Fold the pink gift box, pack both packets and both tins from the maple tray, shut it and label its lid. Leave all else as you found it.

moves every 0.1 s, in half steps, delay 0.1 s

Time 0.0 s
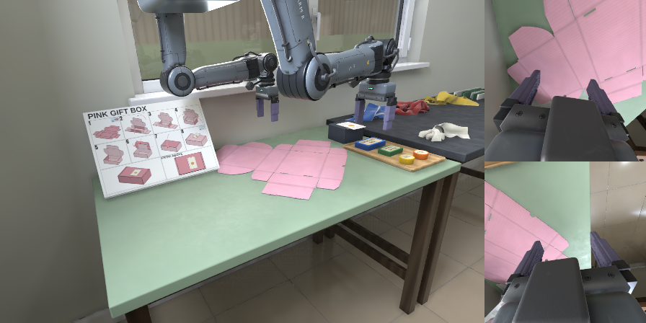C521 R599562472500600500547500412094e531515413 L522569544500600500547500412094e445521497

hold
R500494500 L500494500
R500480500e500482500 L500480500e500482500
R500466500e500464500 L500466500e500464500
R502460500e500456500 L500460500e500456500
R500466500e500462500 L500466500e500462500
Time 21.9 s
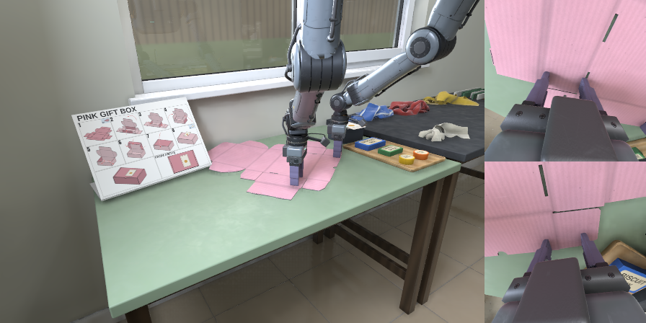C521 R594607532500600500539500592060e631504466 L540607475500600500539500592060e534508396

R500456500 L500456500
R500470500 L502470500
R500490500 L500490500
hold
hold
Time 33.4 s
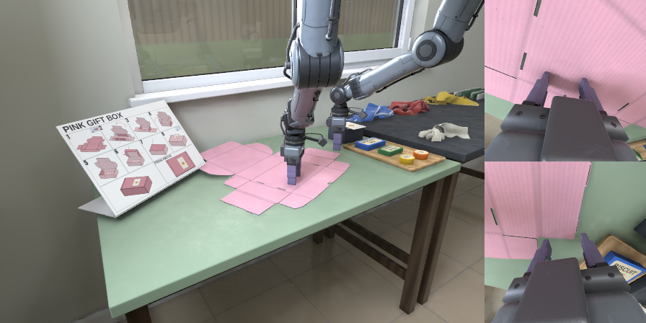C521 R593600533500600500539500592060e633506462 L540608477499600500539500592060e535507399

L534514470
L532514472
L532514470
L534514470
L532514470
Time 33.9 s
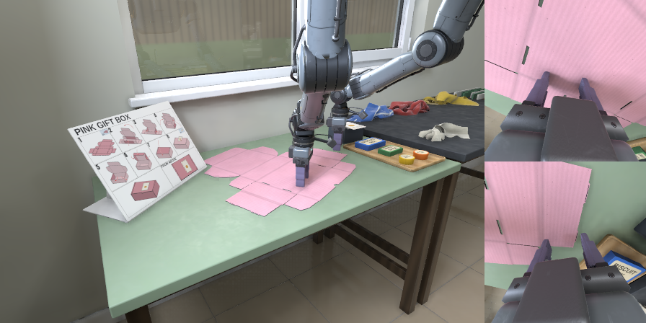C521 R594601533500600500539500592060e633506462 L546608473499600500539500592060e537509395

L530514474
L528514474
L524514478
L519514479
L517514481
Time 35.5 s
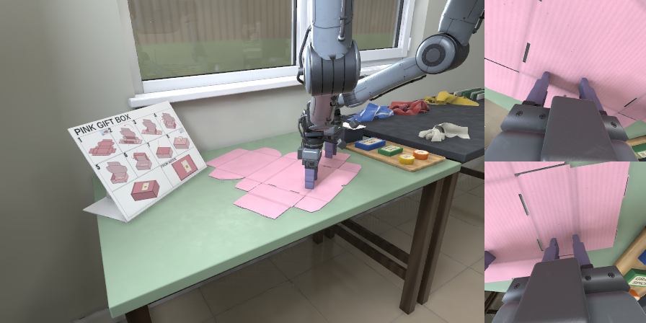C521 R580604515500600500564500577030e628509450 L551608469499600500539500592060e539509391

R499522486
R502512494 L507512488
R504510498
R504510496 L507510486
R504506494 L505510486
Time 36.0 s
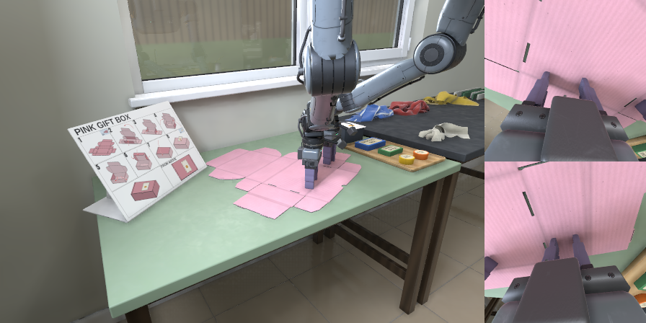C521 R579608513500600500564500577030e627509451 L551608469499600500539500592060e539509391

R505506490500502500500 L505510484500502500500
R507506484500504500500 L503510480498504500500
R510508477498506500500 L502510476498506500500
R512508471498508500500 L498510474500508500500
R512506467500508500500 L496510472500508500500
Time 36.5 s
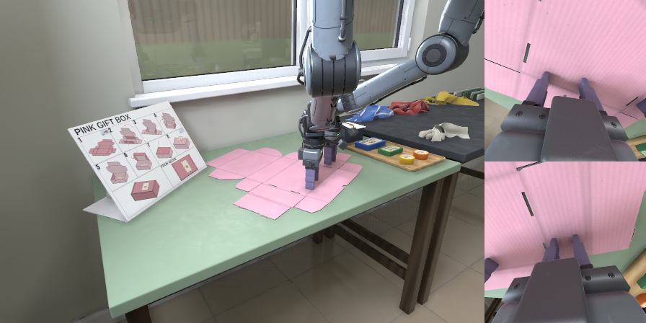C521 R580608511500600500567500575030e629510447 L552608468500600500542500591059e538510389

R513508463500508500500 L494510470498508500500
R513508463498510498500 L494510468498510500500
R513508459498510498500 L492510467500512500500
R511508457498510500500 L492510467500512502500
R511508457498510500500 L492510467500512502500e481504479
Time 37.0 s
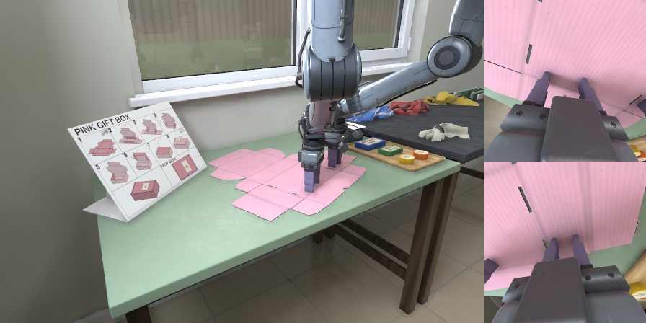C521 R583608504500600500573500568030e632511439 L551608463500600500550500587059e536511383

R511508457500510500500 L492510467500510500500e482504477
R511508457500510500500 L492510467498510500500
R511508457498512498500 L492510467498512500500
R511508457498512498500 L492510467500512500500
R511508457498510500500 L492510467500512502500
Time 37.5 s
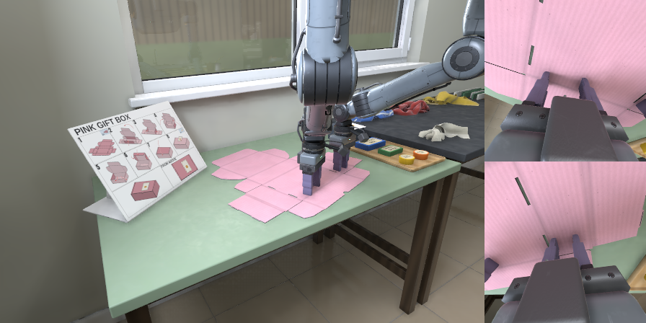C521 R585608495500600500580500560030e636512431 L549608457500600500559500581059e532512378

R509508457498510500500 L490510467500512502500
R509508457498510498500 L490510467498510500500
R509508457498510500500 L490510467498510500500
R509508460500510500500 L494510470500510500500
R509508462500508500500 L494510472500510500500
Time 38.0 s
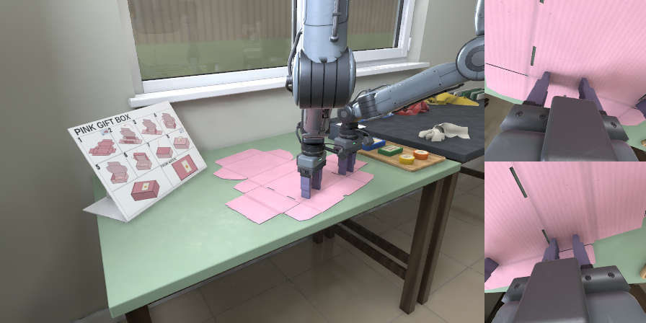C521 R587608486500600500585500552030e639511423 L547608452500600500566500575059e530512372

R506508464498508500500 L494510474498508500500
R506508470498506500500 L494510476498506500500
R504508476498504500500 L495510478500506502500
L495510482
R503508488498502500500
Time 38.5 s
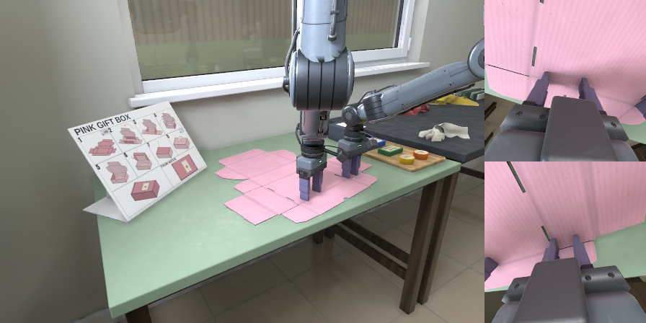C521 R588608480500600500588500547030e641511419 L546608449499600501571500571060e528512370

hold
L499510486498500500500
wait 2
R503490492 L497486492498500500470
R502476498 L490466497
R499468518 L465464514502506500500
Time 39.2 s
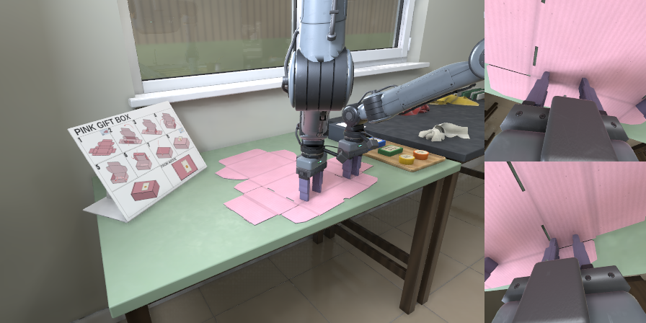C521 R589607479500600499588500547030e642511418 L546606448500600499571501571060e528512369

R497472538 L432476524502510500500
R497480550 L410484524500512500500
R496486558 L406488520500514500500
R500488562 L406488522500512500500
R500488564 L406490522500512500500
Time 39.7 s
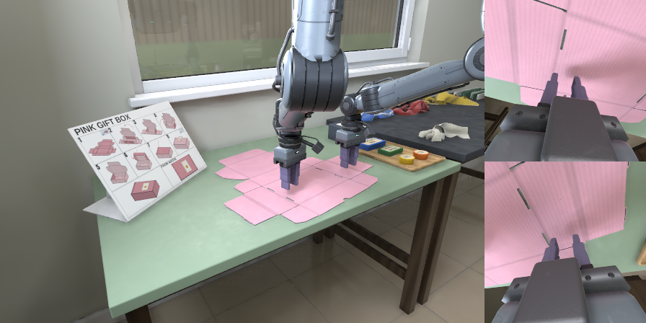C521 R588601491500600500588500547030e638512425 L525600454500600500578500563029e524512370

R500488564 L406490522500514500500
R500488564 L406488522500514500500
R500488564 L406488520500512500500
R500488562 L406490520500512500500
R502488562 L406490522500512502500
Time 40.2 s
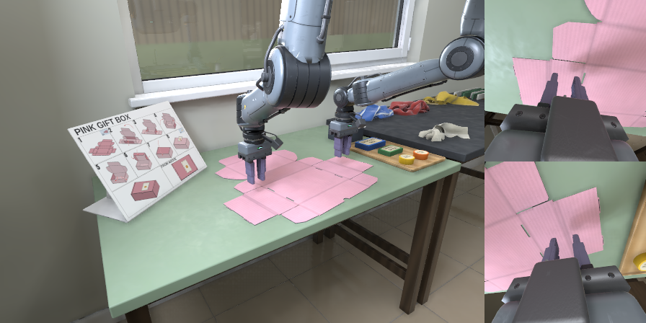C521 R588598508500600499588501547030e632511437 L500597459500600501585499553029e517511379

R500488558 L412490520500512502500
R500492536 L447492512
L484498503
hold
L502502498500500500500
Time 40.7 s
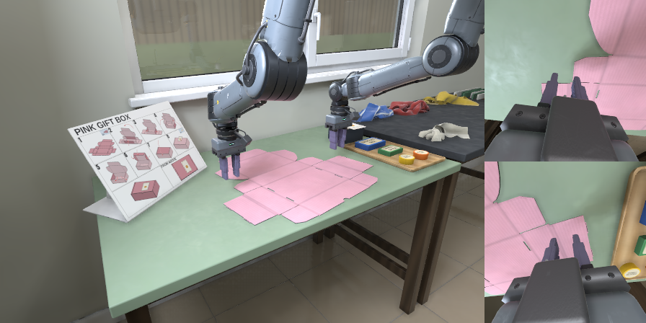C521 R588596518500600499588500547030e630510443 L485596463500600500588500547029e512509384

B501499501
B503493511
B507482528
B512472543
R504498506 B513470547
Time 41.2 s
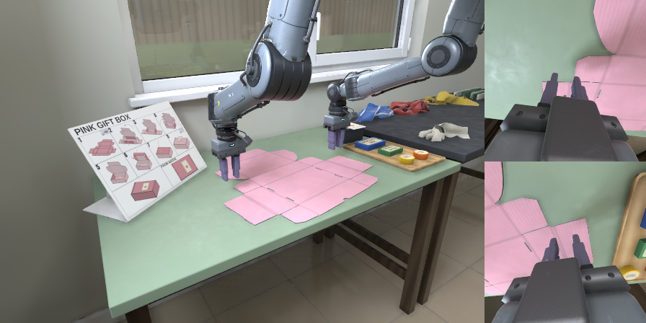C521 R585596521500600499586500552030e631510452 L485596460500600500585500552029e517509384

B511475539
B506486521
L498500496
hold
hold
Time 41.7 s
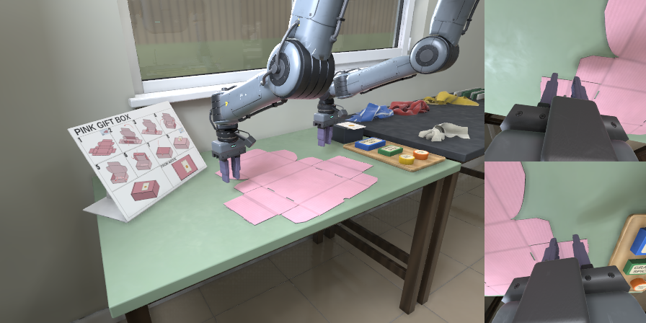C521 R579596529500600499580500560030e631510461 L485596459500600500580500560029e523509385

hold
hold
hold
R496528506 L496528506
R493552514 L493554512
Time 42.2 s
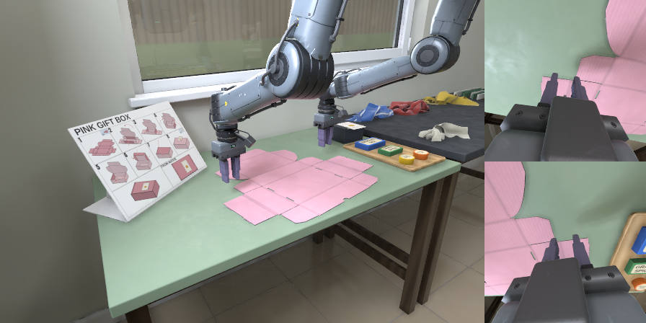C521 R579596529500600500580500559030e630510462 L485596459500600500580500560029e522509386

R491554511 L493554512
R494546504502500500500 L497544508
R496536498 L502534502
R494522496 L504522502
R487508491 L511510509
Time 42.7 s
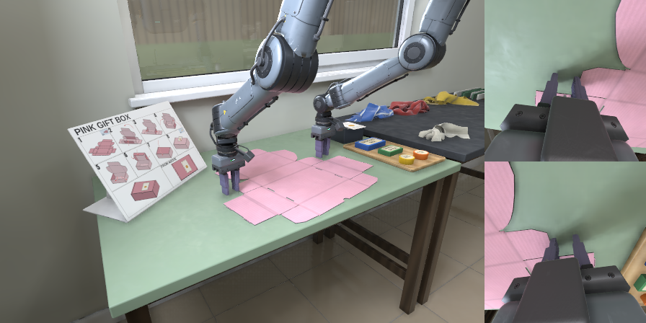C521 R577609530500600500580500559030e625508469 L484609461500600500580500560029e518507393

R483502487 L519502515500500500500
R487500489
R492498493 L513498511
R492490493 L513490509
R491480491 L513480509
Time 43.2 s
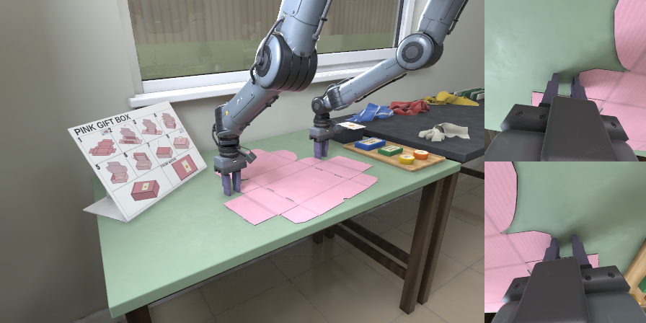C521 R576609529501600501581499559028e625508468 L485609462499600499580502560027e518507393

R487470489 L513470509
R485464487 L515464513
R481462485 L521462515
R477466482 L523464518
R481480485 L519480513
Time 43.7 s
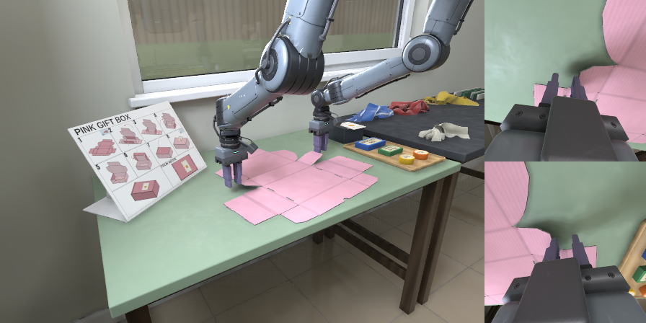C521 R574600528501600501581499559028e627509464 L487600464499600499580502560027e522508390

L513496509
hold
hold
R512516507 L489516491
R529532520 L473532478
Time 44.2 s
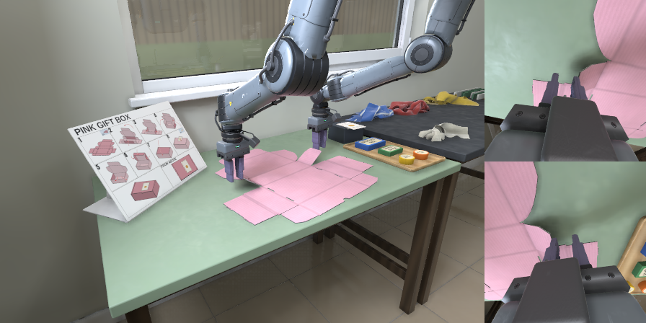C521 R573598527501600501581499559028e627510464 L488598464499600499580501560028e521508390

R523548516 L479548483
R506554504 L496554498
R490536493 L509536509
R485508491 L513508511
R487486489 L514484507
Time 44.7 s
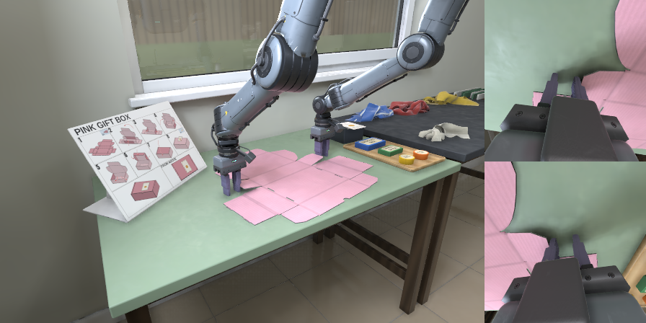C521 R576609529500600500580500559030e624508468 L485609462500600500580500560029e518507394

R485470487 L515470509
R481464483 L519464513
R477462480 L525462518
R470462474 L533462522
R462466469 L538464527
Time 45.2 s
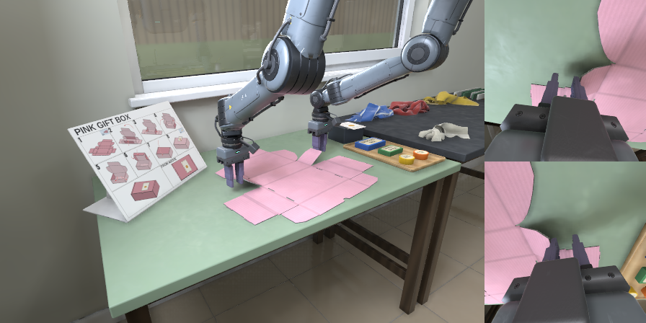C521 R573601527500600501580500559029e626509464 L488601465499600500580501560028e521508391

R456474465 L544472531
R456482465 L546482531
R454488465 L546488533
R452494465 L550496535
R454506465 L546508535
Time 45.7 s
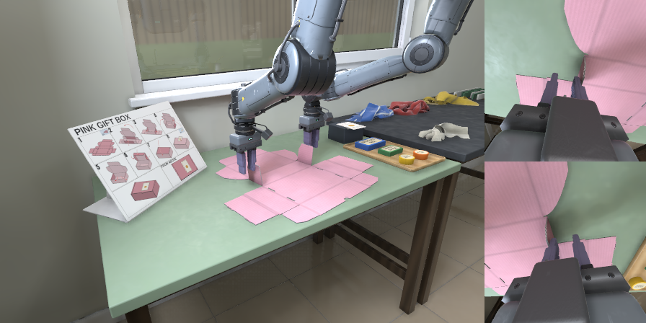C521 R560595517500600500580500559030e623509460 L501595474500600500580500560029e527509394

R458518469 L540518531
R464528474 L536528528
R469534478 L531536522
R479538485 L521538515
R485536489 L515536511
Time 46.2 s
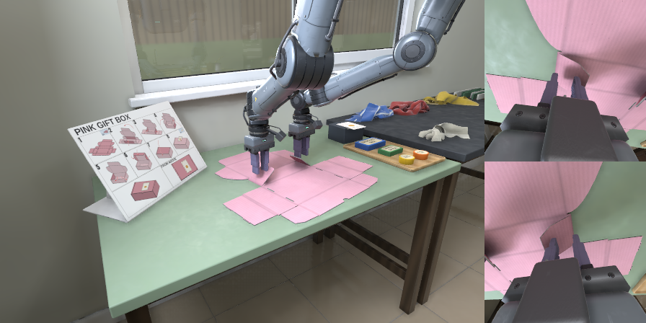C521 R550601510500600500580500559030e614507462 L511602481500600500580500560029e528506403

R492528493 L508526505
R496516498 L504516502
R500508500
R504496502 L498496498
R517462511 L487464487
